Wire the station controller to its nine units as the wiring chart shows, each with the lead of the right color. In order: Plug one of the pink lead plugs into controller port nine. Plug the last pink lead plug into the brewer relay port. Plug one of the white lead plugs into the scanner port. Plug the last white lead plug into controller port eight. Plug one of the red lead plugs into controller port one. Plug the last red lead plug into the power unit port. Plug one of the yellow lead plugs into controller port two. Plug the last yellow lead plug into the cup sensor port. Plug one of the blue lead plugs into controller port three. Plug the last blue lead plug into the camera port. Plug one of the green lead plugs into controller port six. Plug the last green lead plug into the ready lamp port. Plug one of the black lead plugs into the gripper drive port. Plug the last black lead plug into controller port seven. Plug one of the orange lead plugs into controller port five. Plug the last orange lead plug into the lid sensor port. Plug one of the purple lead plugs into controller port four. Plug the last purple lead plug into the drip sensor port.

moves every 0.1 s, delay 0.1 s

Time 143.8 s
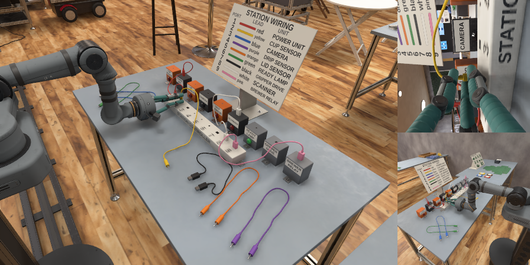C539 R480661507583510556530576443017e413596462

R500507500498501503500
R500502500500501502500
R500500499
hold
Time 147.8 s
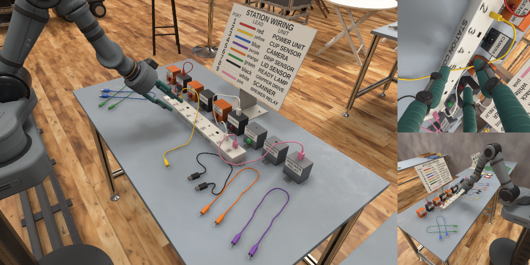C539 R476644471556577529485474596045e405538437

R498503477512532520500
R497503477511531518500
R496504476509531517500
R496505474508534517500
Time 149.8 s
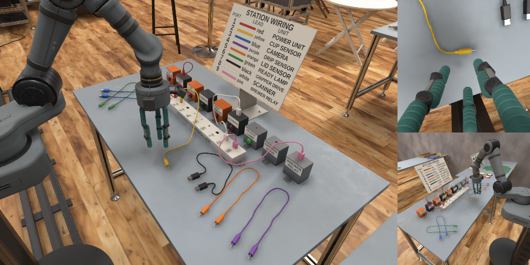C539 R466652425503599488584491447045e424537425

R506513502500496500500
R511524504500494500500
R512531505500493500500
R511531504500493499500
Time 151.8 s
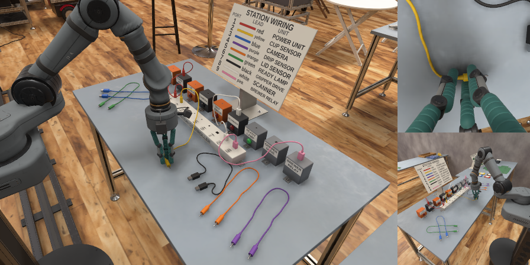C539 R472674426505599489590491457018e440550428

hold
hold
hold
hold
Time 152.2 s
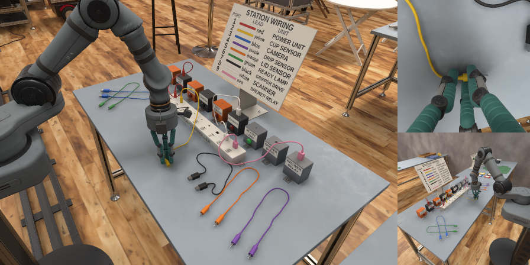C539 R472674426505599489590491457017e440550428

R500489501
R498476502500500501500
R490465510502501505500
R481461519505502510500
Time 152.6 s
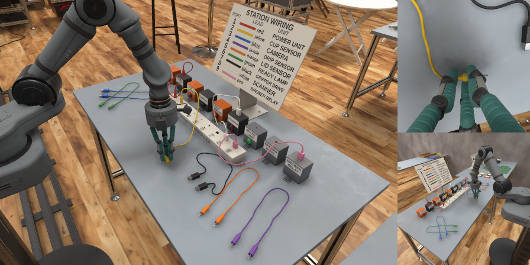C539 R472669426505599489590491457017e437547428

R473463531509502514500
R465468540512503518500
R461473544514504520500
R460476546514504521500
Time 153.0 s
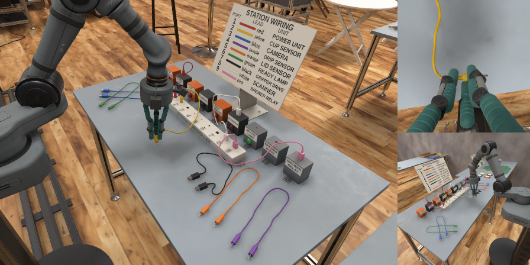C539 R461653438486599500588512454017e430539427

R461477547515505520500
R462478548516506520500
R464479549517507519500
R468480550518508517500
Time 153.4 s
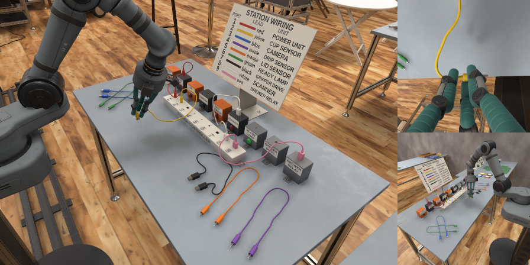C539 R442642461458587525575549456017e431540428

R471482550519509515500
R473483550519510514500
R476484550519511513500
R479485551519512511500
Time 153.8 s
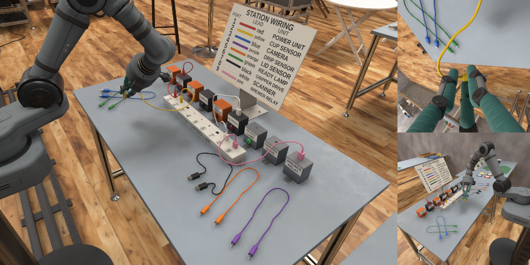C539 R430634482446566552557574464017e433542431

R483487550519515508500
R487489548518516506500
R492491545517518504500
R496493542516519502500
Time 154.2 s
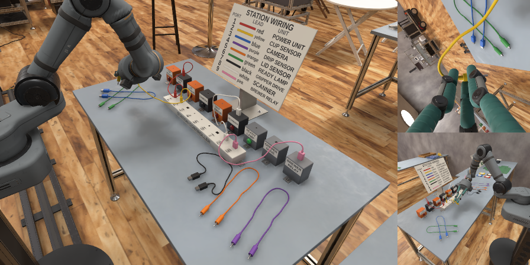C539 R423629501451545575543587475017e432545435

R500496539514521499500
R503498536512521497500
R505500531509522494500
R507503527507523492500e470513523
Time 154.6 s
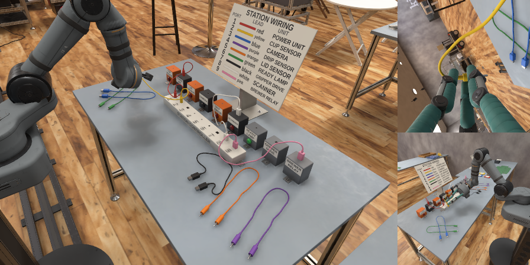C539 R423627518476527593537591483017e428550443

R508505522505523491500e462514522
R508506518503523490500
R510507514501523488500
R513509512500523488500e453514525
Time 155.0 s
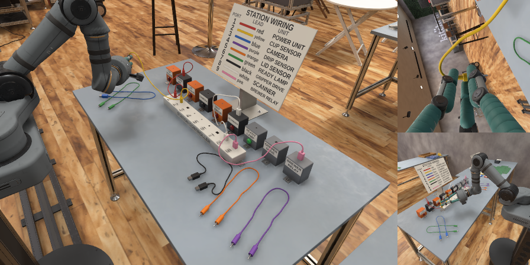C539 R426628528510519598543588478017e415556453

R518512516498523488500
R522513522498523488500
R530516533498519490500
R536518541498514493500
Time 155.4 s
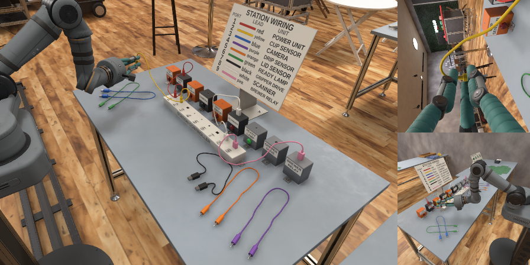C539 R434632536544514589548580464017e399563466

R538517544498508496500
R538515544
R537515542499501500500
R535515539
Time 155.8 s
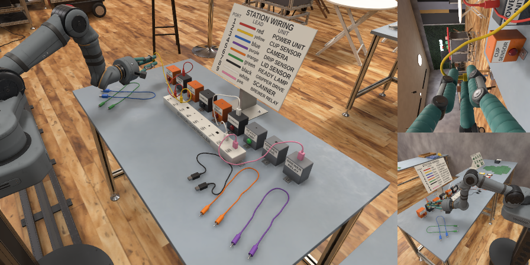C539 R450638555556511582549575456017e399575479

R531512533
R527510526
R521507518
R515506512
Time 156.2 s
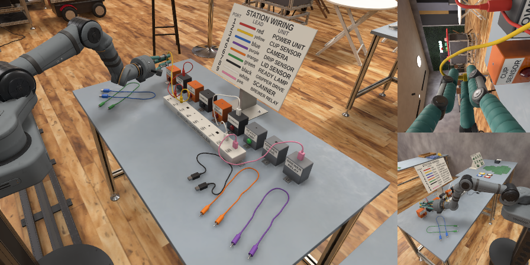C539 R465644570556511582549575456017e407587483

R508503506
hold
hold
R500501500
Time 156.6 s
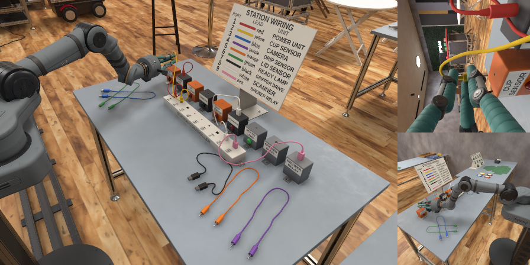C539 R468645572556512582549575456017e408588483

hold
R501502500499500499500
R501504500498500499500
R501506500
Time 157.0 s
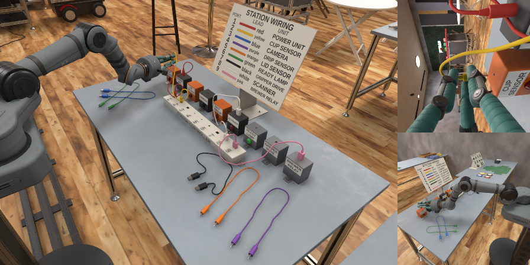C539 R468645572556512582549575455017e409589484

R500507500
R500509500
R499509500
R500507500
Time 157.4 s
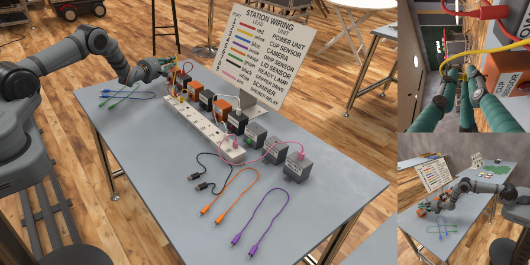C539 R468648572556513582549574455017e409591484

hold
hold
R500509500
R501514500498500501500
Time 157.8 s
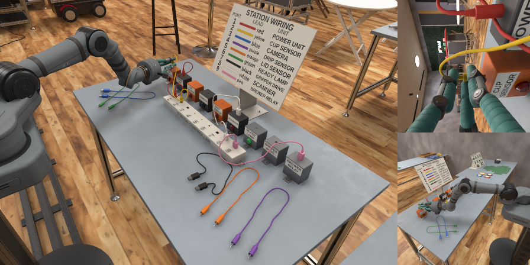C539 R468649572556512582549574455017e409592484

R501516500498500502500
R501518500498500503500
R500519500497500501500
R500515500496500499500
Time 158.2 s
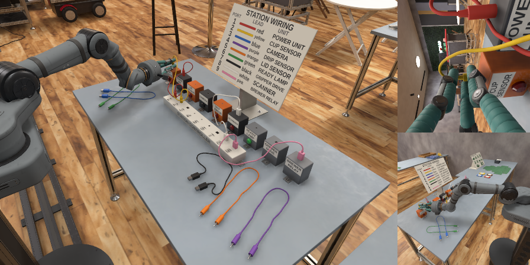C539 R468651572556512582548576456017e409595484

R500515500
R500514500494499502500e499499498
R500508500496499502500e498497497
R500503500498500500500
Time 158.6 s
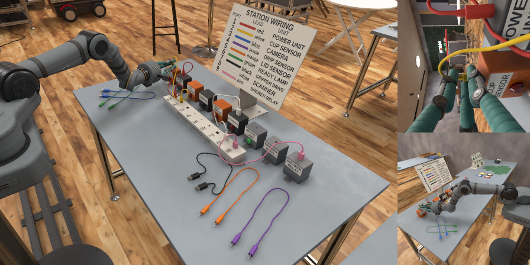C539 R468651573556512582549575455017e409595484

R500501499
hold
hold
R500501499500500500512
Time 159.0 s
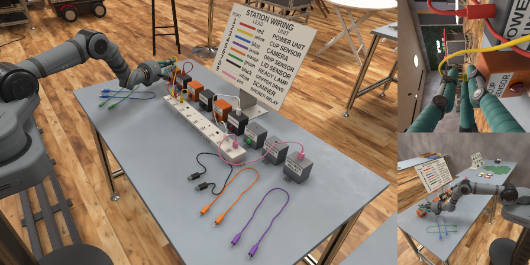C539 R468651573556513582550574455017e408594484

hold
R500501500
hold
R499500499
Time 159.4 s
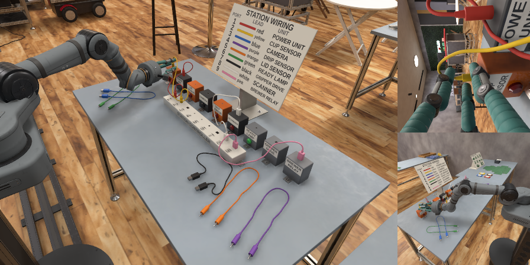C539 R468652572556513582550574455029e408594484

R495498493
R490495486
R486486479
R484478476
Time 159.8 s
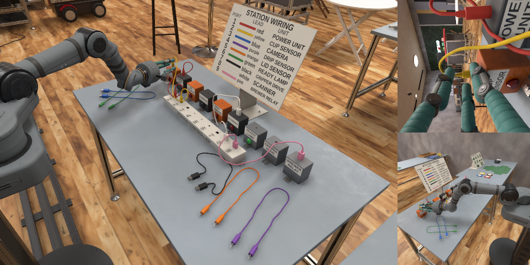C539 R466651569556513582549574454029e408592483

R487474480
R491475486
R495480491
R496486494
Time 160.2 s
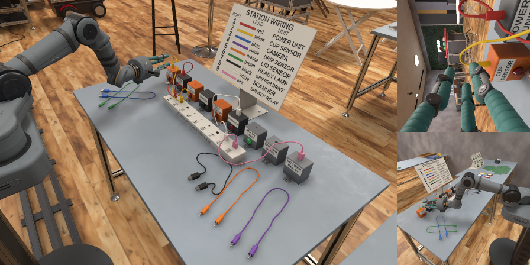C539 R460640560556513582549574454029e403577478

R498492497
hold
hold
hold
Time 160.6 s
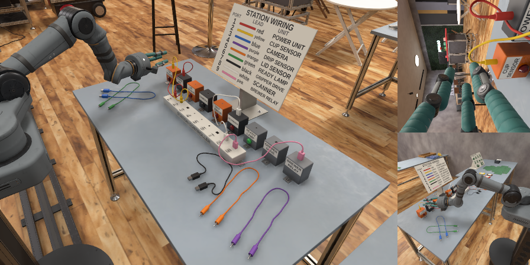C539 R459637559556513582549574454029e403575478

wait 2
R500500501
hold
R500500501
hold
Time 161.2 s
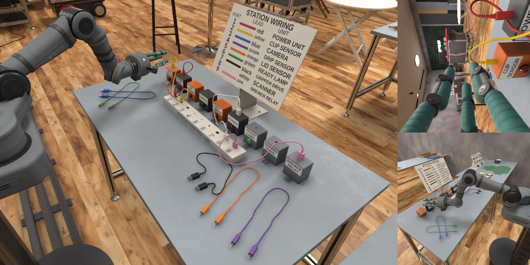C539 R459637559556513582550574455029e403575478

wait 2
B500505500
B500516500
B500529500
R498501503 B500533500
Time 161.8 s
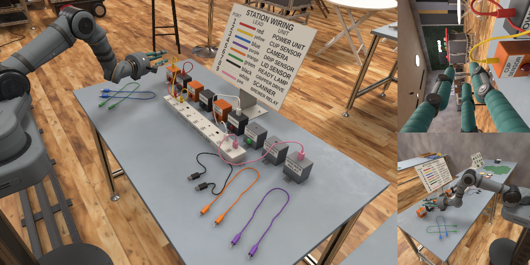C539 R458636561556512582549574455029e401575480

B500525499
hold
hold
hold
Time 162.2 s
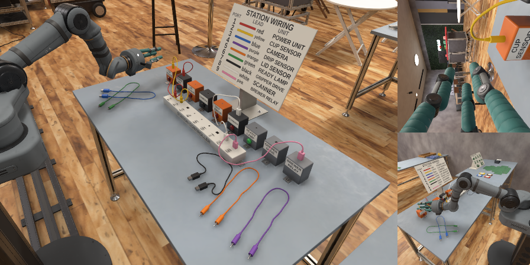C539 R452637571556513582550574454029e395575489

hold
hold
hold
hold
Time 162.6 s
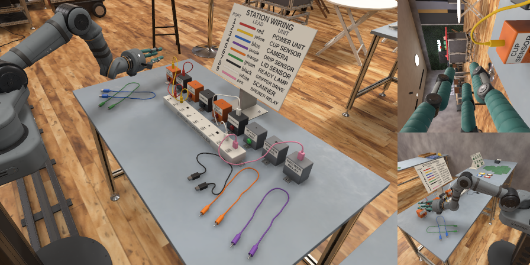C539 R453637570556513582550574454029e396575488

hold
hold
R494498502500496496516
R487496504499491491500
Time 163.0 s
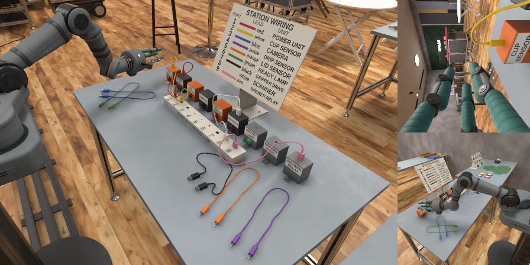C539 R452637570556512582550574455029e396575488

R479495507499487485500
R473494510499483481500
R469494511498480478500
R469493510498479477500
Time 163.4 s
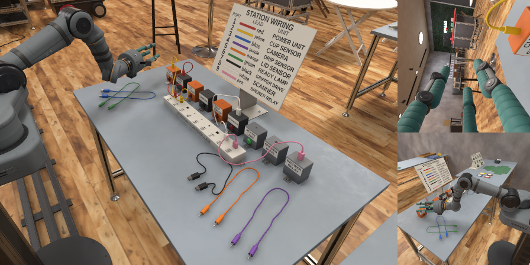C539 R444635573542504591571561464045e398578487

R468493509499478476500
R468493508500478476500
R468496506500478476500
R468496504501478476500
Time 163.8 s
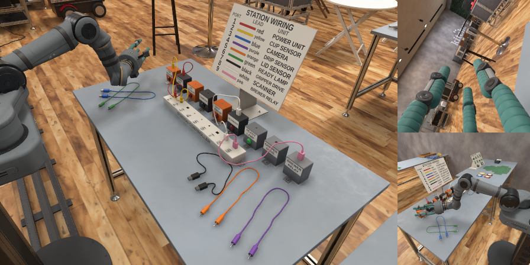C539 R430631577513497599595530489045e403581484

R468496503501479475500
R468498502502479475500
R468499500503479475500
R471500497503479475500
